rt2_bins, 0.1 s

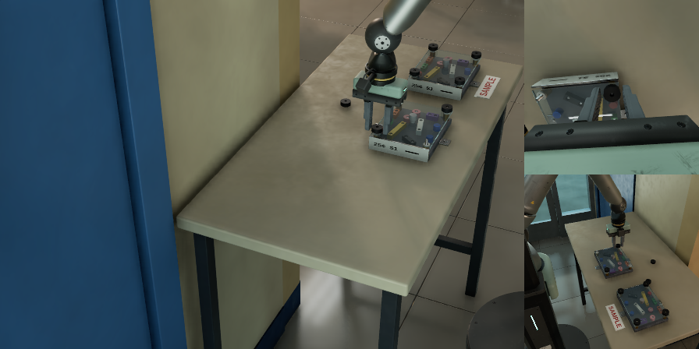R 121 -458 854, 0 0 -100, -2 -100 0, 32. Camera 1689 48 1849, -73 -38 -57, -44 90 -3

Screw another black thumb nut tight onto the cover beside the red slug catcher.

0 128 128 128 128 128 174 180
